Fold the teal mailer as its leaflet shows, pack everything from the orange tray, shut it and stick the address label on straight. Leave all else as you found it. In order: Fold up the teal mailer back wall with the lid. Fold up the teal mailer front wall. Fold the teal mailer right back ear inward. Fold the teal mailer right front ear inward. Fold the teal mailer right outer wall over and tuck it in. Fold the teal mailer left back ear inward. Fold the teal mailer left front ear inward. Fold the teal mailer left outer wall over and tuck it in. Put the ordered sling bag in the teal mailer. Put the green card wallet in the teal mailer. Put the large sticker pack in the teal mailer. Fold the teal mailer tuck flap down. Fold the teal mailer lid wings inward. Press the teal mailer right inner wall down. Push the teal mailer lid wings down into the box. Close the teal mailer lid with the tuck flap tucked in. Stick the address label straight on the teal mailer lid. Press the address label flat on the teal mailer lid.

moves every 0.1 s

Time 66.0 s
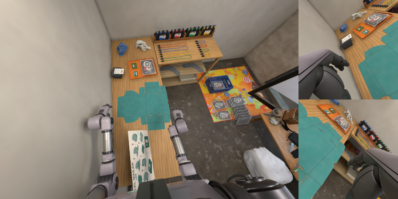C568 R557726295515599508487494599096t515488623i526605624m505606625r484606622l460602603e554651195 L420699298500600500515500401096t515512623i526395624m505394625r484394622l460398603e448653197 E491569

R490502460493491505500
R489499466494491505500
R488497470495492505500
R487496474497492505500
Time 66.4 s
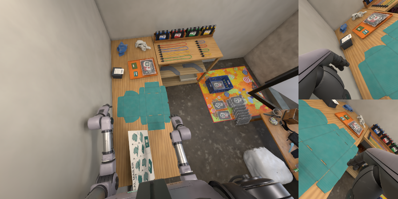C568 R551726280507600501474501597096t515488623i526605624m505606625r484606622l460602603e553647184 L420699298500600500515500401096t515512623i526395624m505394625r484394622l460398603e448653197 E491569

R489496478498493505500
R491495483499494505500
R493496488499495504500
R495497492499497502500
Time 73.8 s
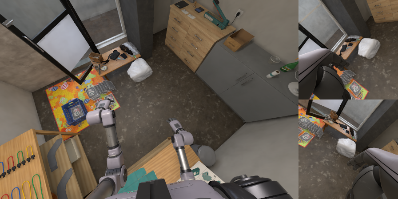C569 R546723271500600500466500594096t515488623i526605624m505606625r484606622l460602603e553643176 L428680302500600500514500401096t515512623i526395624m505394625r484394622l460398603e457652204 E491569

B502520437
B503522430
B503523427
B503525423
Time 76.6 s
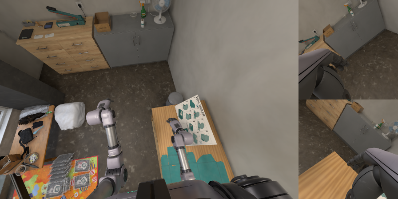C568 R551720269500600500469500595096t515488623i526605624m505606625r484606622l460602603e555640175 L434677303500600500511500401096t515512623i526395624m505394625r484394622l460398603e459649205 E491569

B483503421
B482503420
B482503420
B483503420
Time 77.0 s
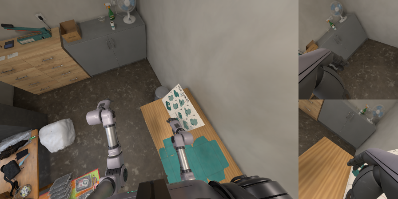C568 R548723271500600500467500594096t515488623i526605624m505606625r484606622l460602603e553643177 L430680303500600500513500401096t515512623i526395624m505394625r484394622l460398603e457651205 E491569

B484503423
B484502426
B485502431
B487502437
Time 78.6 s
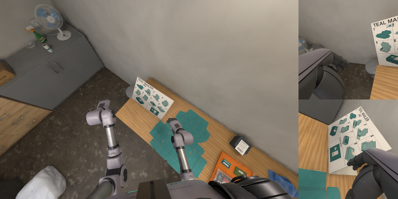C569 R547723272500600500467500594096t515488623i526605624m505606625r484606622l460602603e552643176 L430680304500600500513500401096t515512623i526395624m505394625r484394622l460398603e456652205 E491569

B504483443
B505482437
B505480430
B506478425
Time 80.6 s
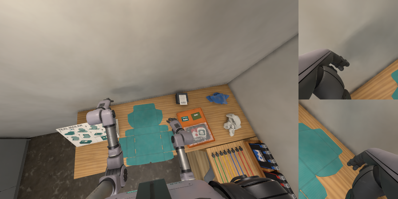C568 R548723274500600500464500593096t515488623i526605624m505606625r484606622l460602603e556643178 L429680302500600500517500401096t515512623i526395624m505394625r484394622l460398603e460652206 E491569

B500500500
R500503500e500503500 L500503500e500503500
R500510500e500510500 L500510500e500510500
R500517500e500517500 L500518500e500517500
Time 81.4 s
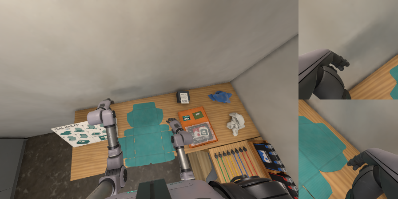C569 R548725273500600500464500593096t515488623i526605624m505606625r484606622l460602603e555643178 L429682302500600500516500401096t515512623i526395624m505394625r484394622l460398603e459651205 E491569

R500520500e500520500 L500520500e501520500
R500519500e500520499 L500520500e501520500
R500519500e500520499 L500519500e501520500
R500518500e500520499 L500517500e501520501
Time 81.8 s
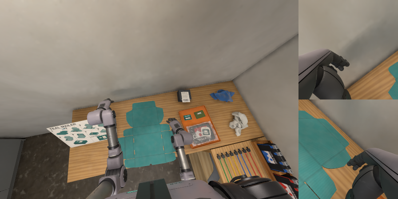C569 R545725276500600500465500594096t515488623i526605624m505606625r484606622l460602603e551643180 L426682306500600500515500401096t515512623i526395624m505394625r484394622l460398603e456651208 E491569

R500513500e499519498 L500513500e501519502
hold
hold
hold
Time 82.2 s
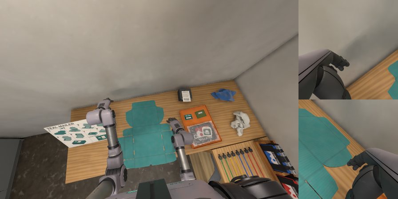C570 R548723269500600500464500593096t515488623i526605624m505606625r484606622l460602603e556644173 L429680297500600500517500401096t515512623i526395624m505394625r484394622l460398603e460652200 E491569

hold
hold
E502500
E515500
E532500
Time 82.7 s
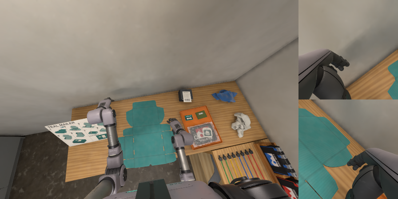C570 R548724268500600500465500594096t515488623i526605624m505606625r484606622l460602603e555644172 L430681298500600500515500401096t515512623i526395624m505394625r484394622l460398603e459652201 E493569

E539500
E530500
hold
hold
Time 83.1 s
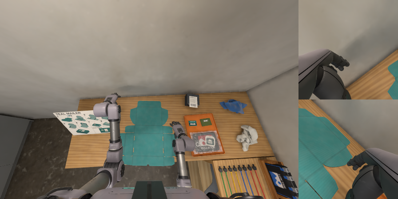C568 R554722266500600500479500598096t515488623i526605624m505606625r484606622l460602603e547643170 L441679313500600500501500400096t515512623i526395624m505394625r484394622l460398603e456651212 E500569

hold
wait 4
Rm500491500r500498500
Rm500470494r502475500l502490504
Rm500448474r505445484l508461504
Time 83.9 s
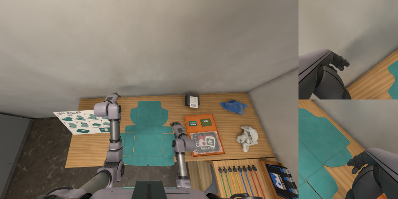C568 R554722266500600500480500598091t515488623i526605624m505583622r486588622l462594607e546643170 L442679313500600500500500400096t515512623i526395624m505394625r484394622l460398603e456651213 E500569

Ri500499500m500451454r504443458l512440482
Rm500472459r502465447l509451455
Rm500492477r500489467l504479458
Rr500498489
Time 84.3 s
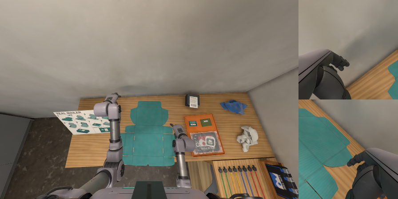C568 R554722266500600500480500598071t515488623i526604624m505544576r489540570l473537565e546643170 L442679313500600500500500400096t515512623i526395624m505394625r484394622l460398603e456651213 E500569

Rm500500498r500500495l500499494
R500501502t500502500i499494501l500500496 L501499497
R499503510t500505501i499490501 L502494489502502498500
R499505521t500508501i499489501 L504489478505503496500
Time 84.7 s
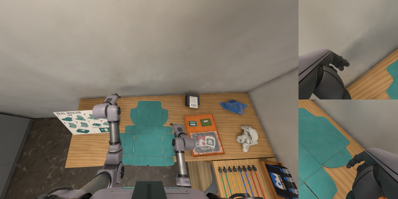C568 R554723269500600500480500598063t515492624i525596626m505544575r489540566l473537560e546644171 L442678310502600503498503400096t515512623i526395624m505394625r484394622l460398603e456651211 E500569

R498508534t500509501i499490498 L504487464508505494500
R498510542t500510500i499490493 L504490453509507493500
R496511546t500510496i499490489 L500499448509508492500
R496512549500499500500t500511491i499491487 L498510446507508492500
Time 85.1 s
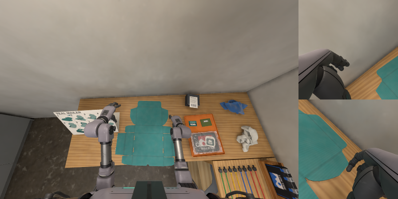C568 R553728287500600500479500598042t515505622i524581616m505544575r489540566l473537560e547649188 L444675290513598515489516402096t515512623i526395624m505394625r484394622l460398603e449649186 E500569

R496512548t500510487i500496493 L495520449505507493500
R498511550t500509489i500498497 L494528451504507493500
R497511548t500506501i500494498m500500498r500500499l500500499 L492534456502506494500
R497510544t500500499i500499498m500500499r500500501l500500499 L491537459500505496500
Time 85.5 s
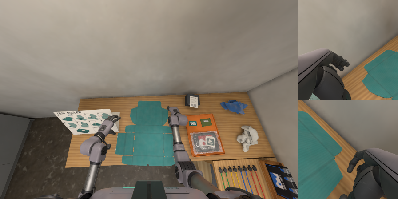C568 R551733306500600500479500598029t515516612i524576610m505544574r489540566l473537559e548651210 L442686272522596518482522404096t515512623i526395624m505394625r484394622l460398603e429636160 E500569

R498507534t500500497i500501500r500500501l500500501 L491538463499505497500
R499505524t501506495i500496498m500500499r500500499l500500499 L491541464498505497500
R499503511t500499498i500501500m500500501r500501500l500500501 L492542466497504498500
Rt500499500i500499500 L493543467497504499500
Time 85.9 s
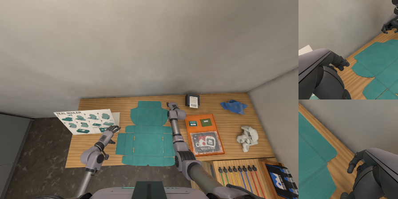C568 R551735317500600500479500598027t516517609i523575609m505544574r489540566l473537559e549650223 L438705255527595513476520405096t515512623i526395624m505394625r484394622l460398603e419628154 E500569

R500500499t499498499i500503501r500500501l500500501 L493543467496505499500
Rt500500499 L493544467495505500500
L495542470494504500500
L497539473494503500500
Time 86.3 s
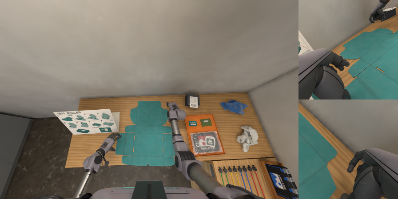C568 R551735317500600500479500598029t516517608i524577610m505544574r489540566l473537560e549650223 L435724240528596505470513405096t515512623i526395624m505394625r484394622l460398603e416628155 E500569

L497532478495503500500
L498523483496502501500
L499511492
L500504498499501500500
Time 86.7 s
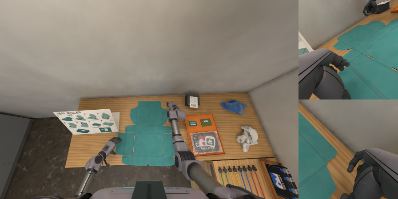C568 R551735317500600500479500598029t516517608i524577610m505544574r489540566l473537560e549650223 L435733234527596500468509406096t515512623i526395624m505394625r484394622l460398603e417630157 E500569

hold
hold
R501505499 L501508503499500500500
R501509498 L501517507
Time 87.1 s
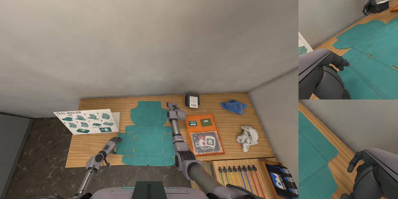C568 R551737316500600500479500598029t516517608i524577610m505544574r489540566l473537560e549650223 L435735235527596499467508406096t515512623i526395624m505394625r484394622l460398603e418631158 E500569

R501509499 L501521509499500501500
R500509499 L500520507
R500509499 L501516504
R500508499 L500511502
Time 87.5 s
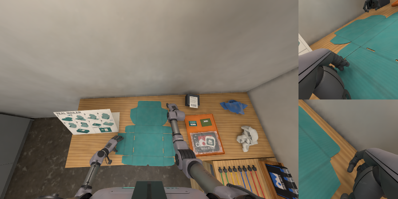C568 R551741316500600500479500598029t516517608i524577610m505544574r489540566l473537560e549650225 L435743238526596498467507406096t515512623i526395624m505394625r484394622l460398603e421637165 E500569

R500505499 L500505500
hold
hold
hold
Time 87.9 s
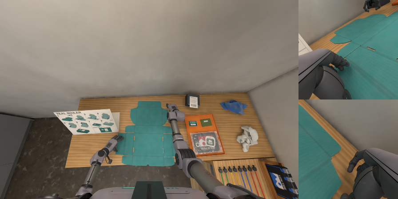C568 R551741316500600500479500598029t516517608i524577610m505544574r489540566l473537560e549650226 L435743238526597498467506406096t516513623i526395624m505394625r484393622l460398603e421637165 E500569

R500507499 L500502498t498499500
R500514499 L500503498
R500516499
R500515498 L501504498
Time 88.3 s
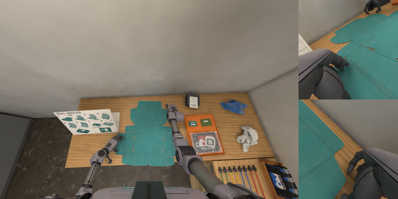C568 R551746316500600500479500598029t516517608i524577610m505544574r489540566l473537560e550649229 L435743238526597497467506406096t516513623i526395624m505394625r484393622l460398603e421637165 E500569

R498510494500499500500 L501504496t497498501
R496503491 L501504492
R493502490499498500500 L502504483500498499500t497497501
R493502493499497500500 L503504475500497499500t497498500r500501501
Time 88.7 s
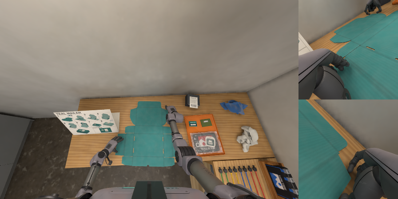C568 R549748314500600500476500597028t516517608i524576609m505544574r489540566l473537560e549649229 L435743235526597497469505405096t514510624i526395624m505394625r484393621l460398603e422637164 E500569

R493502495499497500500 L505504471501497499500r500501500
R493502495500497500500 L505505471502497499500t499502499r500501500
R495502497500497500500 L505505473502497499500t501503499
R497501499499497500500t500499501 L506506475501497498500t502505499
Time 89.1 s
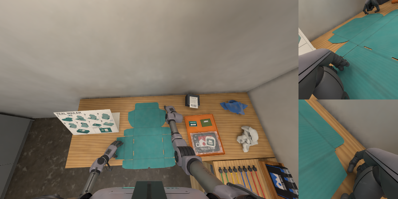C568 R547748314500600501472499596028t515517608i524576609m505544574r489540566l473537560e549649229 L435743226525597498473505404096t512508624i526395624m505394625r484394622l460398603e422633158 E500569

R499496502i500501501 L506507484502498498500t502506499
R501490503 L505507492503499498500t503506498
R502485502 L504508494t503505498
R502485499 L504509496503499498500t503504498
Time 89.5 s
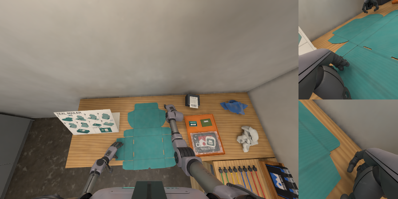C568 R546744315500600500471500596030t515516609i524577610m505544574r489540566l473537560e548649227 L436744225525597500474507404096t514512623i526395624m505394625r484393621l460398603e422632157 E500569

R501490498
R502497499 L504508495501500498500
Lt502502500
Lr500500501
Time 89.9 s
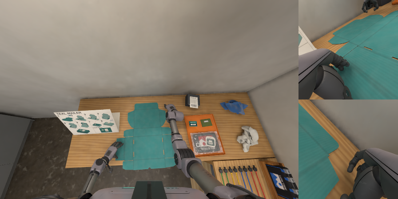C568 R547742315500600500471500596030t515516609i524577610m505544574r489540566l473537560e548649226 L435744226526597501473508404096t516514622i526395624m505394625r484394621l460398603e421632158 E500569

R502500498
Lt501501500
R499503498 Lt501501500
R493509498500499500500
R492513498 Lt501500500r500499500
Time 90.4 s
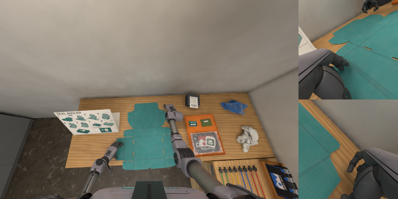C568 R545744315500600500471500596030t515516609i524577610m505544574r489540566l473537560e548649227 L435744226525597500473507404096t516514622i526395624m505394625r484394622l460398603e421632157 E500569

R496514498500499500500
R499512495
R499506493 Lt501500500
R498503490 Lt500501499
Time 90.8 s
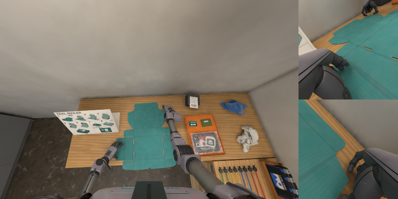C568 R543748314500600500470500595029t515516609i524577610m505544574r489540566l473537560e547648230 L435744226525597501473508404096t516513622i526395624m505394625r484394622l460398603e421632157 E500569

R497503488t500501500 Lt500502499r500499499
R498502489i500499500 Lt500503498
Lt500504498
R499503494 Lt500503499r500499500
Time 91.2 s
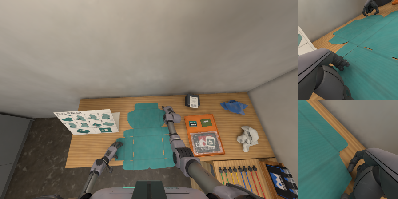C568 R542748312500600501470499595029t515517609i524578610m505544574r489540566l473537560e546649227 L436744226526597501474508404096t515514621i526395624m505394625r484394621l460398603e421632157 E500569

Lt500503499
hold
Rt501499500i500497500
Lr500500501
R499499494i500496499
R499492494499499500500
